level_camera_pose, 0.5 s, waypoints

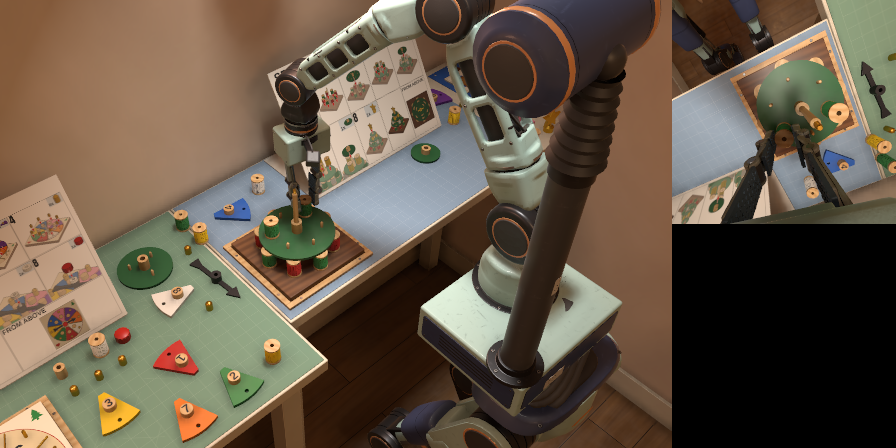R -65 1015 1107, 1 100 -1, -85 0 -53, 29. Base. Camera 1125, 0 70 71, 100 0 0
R484754527501600499415500447029 B500500500

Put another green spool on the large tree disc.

R484754527501600499415500448046
